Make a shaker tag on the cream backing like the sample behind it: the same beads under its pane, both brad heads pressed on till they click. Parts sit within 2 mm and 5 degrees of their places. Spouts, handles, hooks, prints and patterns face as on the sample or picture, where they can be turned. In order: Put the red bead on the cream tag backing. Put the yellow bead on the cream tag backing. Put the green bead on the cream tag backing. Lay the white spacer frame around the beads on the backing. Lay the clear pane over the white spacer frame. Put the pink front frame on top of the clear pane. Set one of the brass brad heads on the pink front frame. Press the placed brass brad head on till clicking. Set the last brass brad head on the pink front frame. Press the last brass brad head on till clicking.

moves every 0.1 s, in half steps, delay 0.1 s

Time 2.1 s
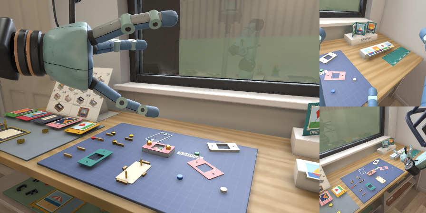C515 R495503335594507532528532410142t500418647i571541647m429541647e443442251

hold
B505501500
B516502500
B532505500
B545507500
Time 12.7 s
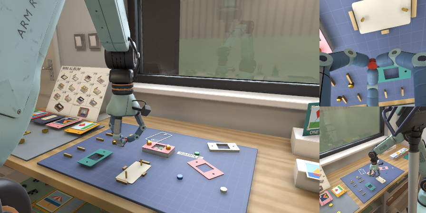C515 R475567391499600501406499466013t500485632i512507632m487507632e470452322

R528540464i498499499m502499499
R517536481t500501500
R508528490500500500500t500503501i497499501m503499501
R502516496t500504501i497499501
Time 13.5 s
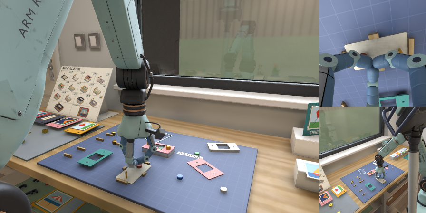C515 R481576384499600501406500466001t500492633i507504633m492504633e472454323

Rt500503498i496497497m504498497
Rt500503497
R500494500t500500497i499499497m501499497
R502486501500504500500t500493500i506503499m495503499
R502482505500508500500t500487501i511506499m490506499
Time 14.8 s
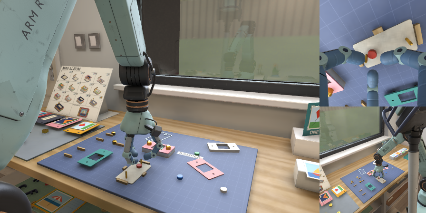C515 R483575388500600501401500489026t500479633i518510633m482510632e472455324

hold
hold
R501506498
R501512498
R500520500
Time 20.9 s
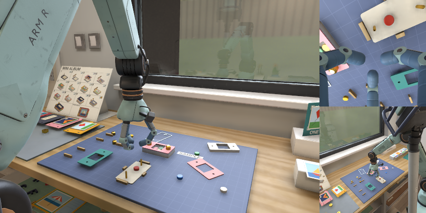C515 R478569403501600500400501495025t500479632i518510632m482510632e470459333

R486502579502538501500
R487504577500536500500
R486508579500536500500
R486512579502536501500
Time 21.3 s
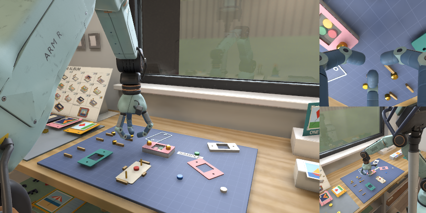C515 R475569420500600500403500523025t500479632i518510632m482510632e469469345

R485514576502534501500
R487516573503534499500
R490516565501532498500
R490518554500526500500
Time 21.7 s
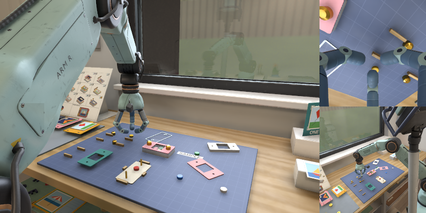C515 R472572437500600500412500548025t500479632i518510632m482510632e467482357

R492518540502518501500
R495516526502512501500
R499512513
hold
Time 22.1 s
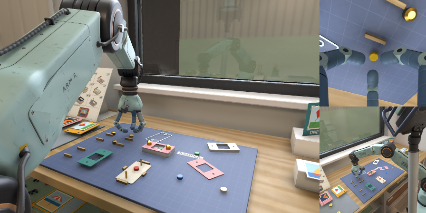C515 R470575444499600500419499558025t500479632i518510632m482510632e466489362

hold
hold
R497504501501502498500
R497512501503502499500
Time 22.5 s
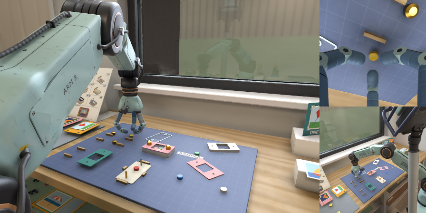C515 R470576445500600501419499558025t500479632i518510632m482510632e466489362

R498520499
R501524498
R500520500
R500514500
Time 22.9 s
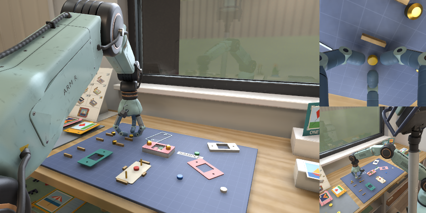C515 R470580445500600502419499559025t500479632i518510632m482510632e466490362

R500506500
hold
Ri500500501
Rt500500501m500500501
Rt500505501i496498501m504498501
hold
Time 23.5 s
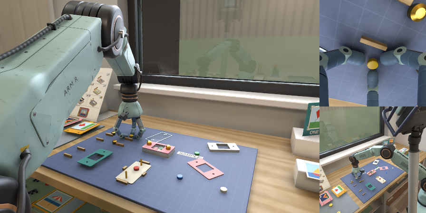C515 R470581445500600502419499559024t500480633i518510633m483510633e466491362

Ri496497500m504497500
Rt500504500i495497500m505497500
Rt500504500m505497500
Rt500504500i495497500m505497500
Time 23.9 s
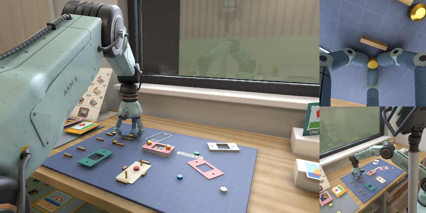C515 R470581445500600502419499559013t500485633i513507633m487507633e466490362

Rt500500499i498499498m502499498
Rt500501498i497499497m503498497
R500504500
R501494498t500501499m503499498
R500482494i498499499
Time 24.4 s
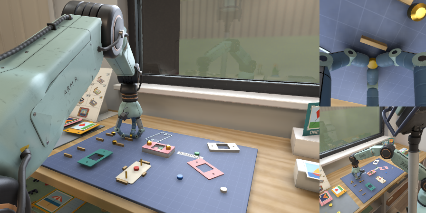C515 R470581445500600502419499559013t500485632i512507632m488507632e466490362

R501470481
R503464467500498500500
R507462447500496500500
R510468426498494499500
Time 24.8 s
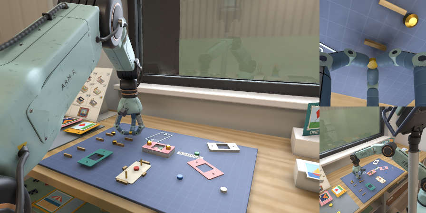C515 R471574439500600502419499558013t500485632i513507632m488507632e467480356

R509478411498494499500
R511486403498494499500
R512492399497494501500
R512498399497494501500
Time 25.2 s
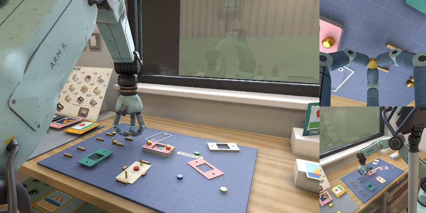C515 R473570419501600502416499554013t500485632i513507632m488507632e469465341

R510504398498492499500
R510508400498492499500
R511512407497494501500
R511514418497496501500
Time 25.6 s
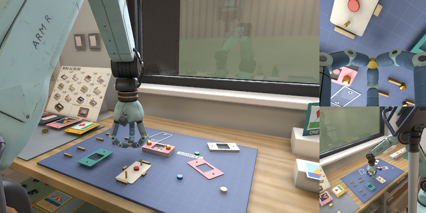C515 R476572397501600502413500550013t500485632i513507632m488507632e470456327

R509516432498496499500
R505516446498496499500
R504516465
R503512482
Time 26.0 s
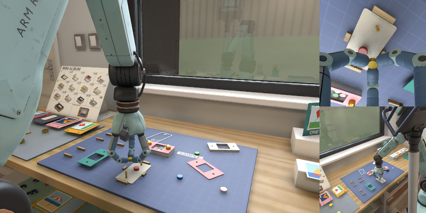C515 R478575383501600501412500547013t500485632i513507632m488507632e470453322

R500508494500498500500
hold
Rm502498499
hold
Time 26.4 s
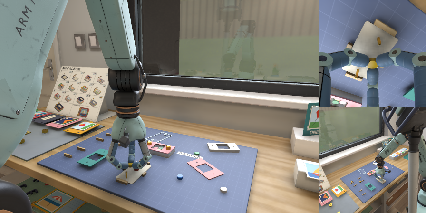C515 R478577382501600501411500546013t500485632i513507632m488507632e470453322

hold
R500504500499502502500
R500508500
R500512500
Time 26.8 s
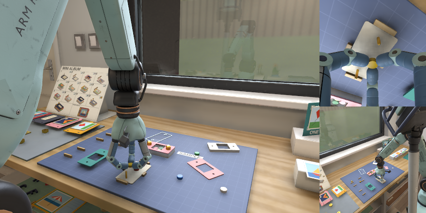C515 R478578382500600501412499547013t500485632i513507632m488507633e471453322

R498516499
R500516500
R500510500
R500504500
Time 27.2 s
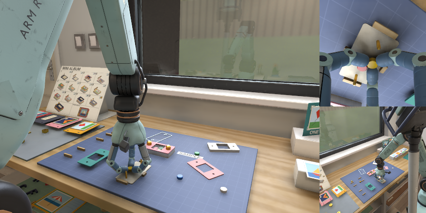C515 R478581382500600501412499547013t500485632i513507632m488507633e471454324

hold
hold
Ri499499499
Rt500501500i499500500m501500500
Rt500499500i501501500m499501500
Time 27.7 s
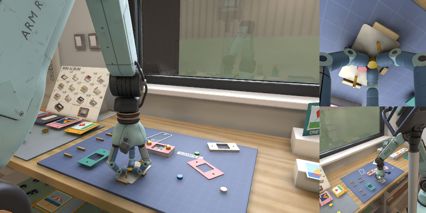C515 R478581382500600501412499547013t500485632i513507632m487507633e471454324

Rt500496500i503502500m497502500
Rt500494500i505503500m495502500
Rm495503500
hold
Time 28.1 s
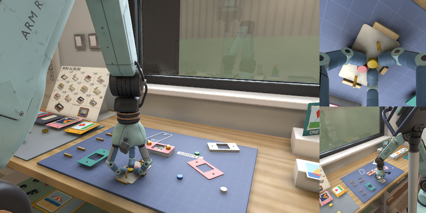C515 R478581382500600501412499547023t500480633i517510632m483509633e471454324

hold
R500498500
R502490501
R507478503
R521466511500502500500
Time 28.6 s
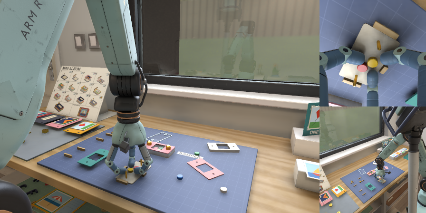C515 R478579382500600501412499547026t500479633i518510633m481510633e471453323

R537460520500504500500
R559462529500504500500
R577468539500506500500
R588478544500508500500
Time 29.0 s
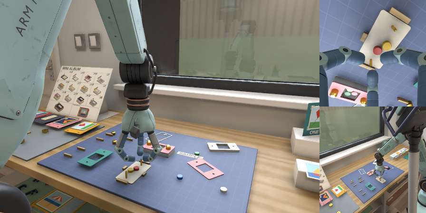C515 R488571387500600501413499550026t500479633i518510633m481510633e474454323

R592488545500508500500
R593496546501506498500
R593504546501506498500
R590510544501508498500
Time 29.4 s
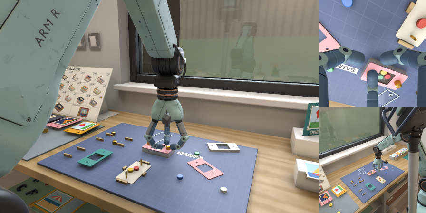C515 R508568397499600501416499554026t500479633i518510633m481510633e482462331

R585516540501506498500
R570522534501504498500
R555528525501504498500
R532526516501504498500
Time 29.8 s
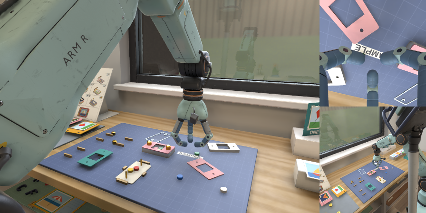C515 R525572406500600500418500558026t500479633i518510633m481510633e490472339

R516522509
R506512502
R502504501
hold
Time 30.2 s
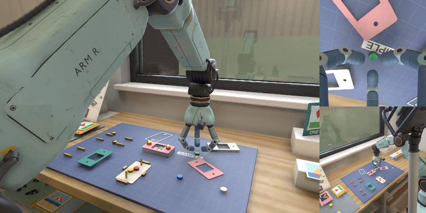C515 R529576408500600501419500559026t500479633i518510633m481510633e491474340

hold
R497504501
R497512501502500501500
R497520501
R498524499
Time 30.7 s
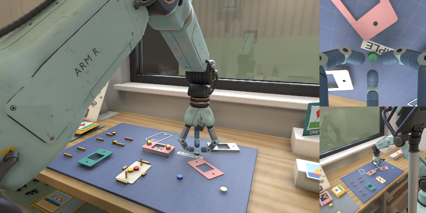C515 R529578408500600502419499559026t500479633i518510633m481510633e492475341

R500522500
R500514500
R500506500
R500504500
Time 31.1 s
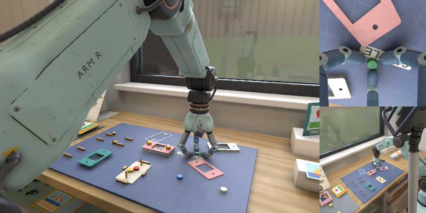C515 R529581408500600502419499559026t500479632i518510632m482510632e492476342

hold
Rm501500500
Rt500505500i496498500m504498500
hold
Rm504498500
Rt500504500i496498500m504498500
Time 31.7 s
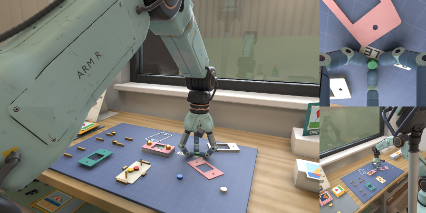C515 R529581408500600502419499559019t500483632i515509632m485509632e492476342

Ri496498500m504498500
Rt500503500i496498500m504498500
Rt500499500i496498500m500500501
Rt500500499i498499498m502499498
R500502500t500501499
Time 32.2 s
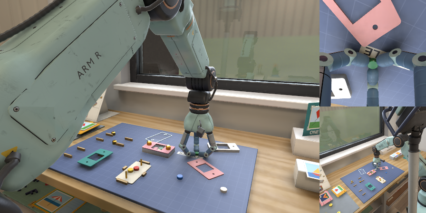C515 R528581408500600502419499559014t500485632i512507633m487507633e492476342

R498494499
R495482496i499499499m502499499
R483468489500504500500
R469462480499508502500
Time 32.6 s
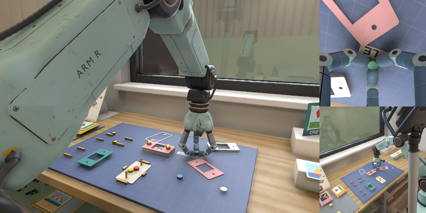C515 R528579407500600502419499559013t500485632i512507632m487507632e491473340

R449466467499514502500
R432472456498518499500
R422480448498520499500
R415490445499522502500
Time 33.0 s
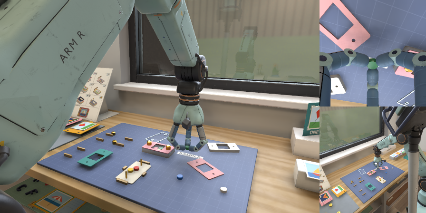C515 R515572399500600501427499568013t500485632i513507632m487507632e483462331

R413498444499524502500
R416502443497524501500
R419508446497522501500
R425512451500518500500
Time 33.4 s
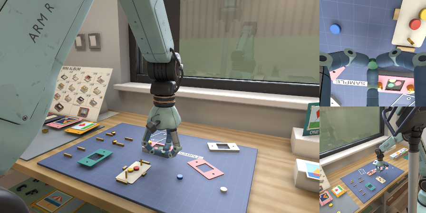C515 R496572386500600501440499580013t500485632i513507632m487507632e475454322

R439514459500516500500
R452514469499512502500
R469516480499508502500
R483514489
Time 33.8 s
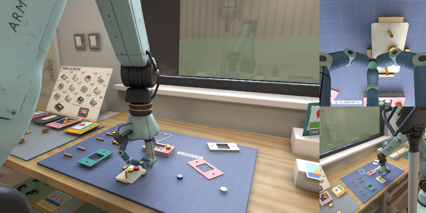C515 R484575378500600501449499586013t500485632i513507632m487507632e472451318

R492508494499502502500
hold
hold
hold
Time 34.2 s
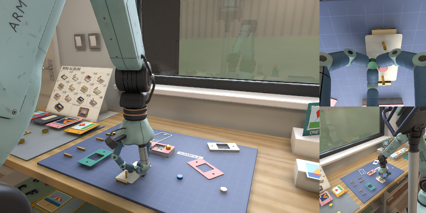C515 R483577377499600501450499587013t500485632i513507632m487507632e472452319

R501504503
R501508503
R502514501
R500518500
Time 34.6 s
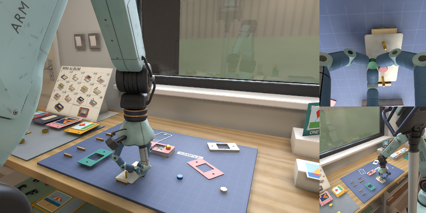C515 R483578377499600501450499587013t500485632i513507632m487507632e472452320

R500516500
R500510500
hold
R500502500
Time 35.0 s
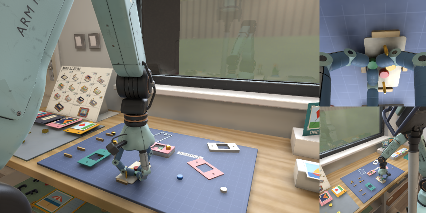C515 R483581377499600501450499587013t500485632i513507632m487507632e473453322

hold
hold
Ri499500500m501499500
Rt500501500
Rt500499500i501500500m499501500
